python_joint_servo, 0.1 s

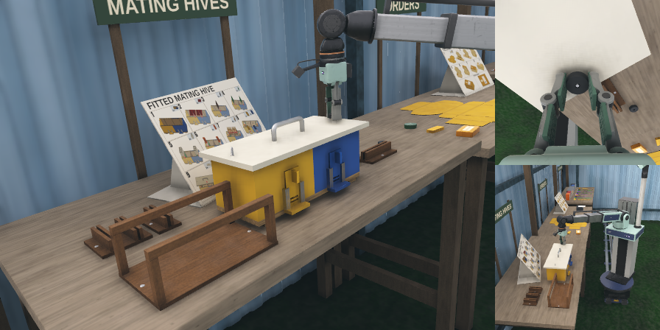R joints 20 99 149 149 0 -99 165, 752 -262 175, 0 0 -100, -10 -100 0, 27. Torso joints 644. Camera 1206 748 408, -19 -93 -31, -97 23 -10
arm.servo_j([0.357, 1.728, 0.149, 0.149, -0.001, -1.726, 2.880])
arm.gripper.move(0.027)
torso.move(0.644)

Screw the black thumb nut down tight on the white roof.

arm.servo_j([0.357, 1.729, 0.149, 0.149, -0.001, -1.727, 2.833])
arm.gripper.move(0.000)
